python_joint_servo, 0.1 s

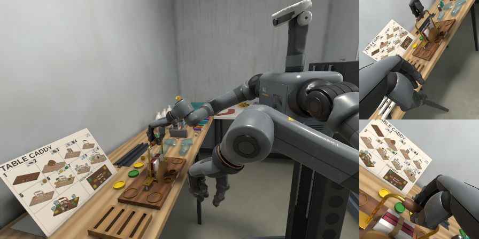R joints 52 38 -58 106 12 -91 84, 640 -80 216, 25 -8 -97, 92 -28 26, 16, tips 17 28 124, 25 61 125, 6 61 125, -14 61 121. L joints -11 60 24 130 86 -82 -19, 439 350 230, -1 0 -100, -71 70 0, 21, tips 16 -28 123, 25 -65 125, 6 -66 124, -13 -40 67. Torso joints 683. Base. Camera 492 734 545, 2 -96 -27, -100 -1 -6
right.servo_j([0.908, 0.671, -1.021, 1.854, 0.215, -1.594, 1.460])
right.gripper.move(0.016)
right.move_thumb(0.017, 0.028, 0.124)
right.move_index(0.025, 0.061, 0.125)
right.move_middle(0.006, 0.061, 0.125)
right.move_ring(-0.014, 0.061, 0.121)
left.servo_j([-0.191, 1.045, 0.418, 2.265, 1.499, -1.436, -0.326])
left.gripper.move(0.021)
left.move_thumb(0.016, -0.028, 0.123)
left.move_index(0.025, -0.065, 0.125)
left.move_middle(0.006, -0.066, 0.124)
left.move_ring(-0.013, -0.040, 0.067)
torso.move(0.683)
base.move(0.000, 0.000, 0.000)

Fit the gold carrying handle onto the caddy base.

right.servo_j([0.914, 0.668, -1.012, 1.836, 0.239, -1.589, 1.446])
right.gripper.move(0.001)
right.move_thumb(0.019, 0.049, 0.118)
right.move_index(0.024, 0.048, 0.121)
right.move_middle(0.006, 0.057, 0.123)
right.move_ring(-0.014, 0.058, 0.120)
base.move(0.000, 0.000, 0.001)
